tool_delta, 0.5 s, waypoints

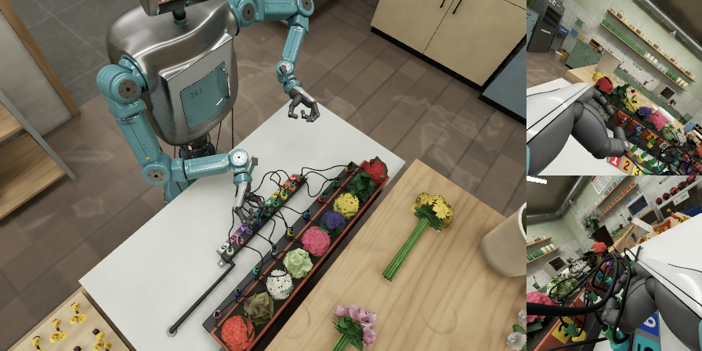R 45 1019 416, 73 23 -65, -67 0 -75, 4, tips 18 34 106, 18 61 108, 6 44 75. L 183 916 748, -24 20 -95, -97 0 25, 16, tips 18 -25 106, 17 -69 107, 6 -44 74. Base. Camera 1945, 5 87 50, 100 -5 0

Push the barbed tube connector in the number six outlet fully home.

R501501500500500500496t500499500i501491500m500500500 L500500500500500500501t500500500i500499500m500500500 B500500500
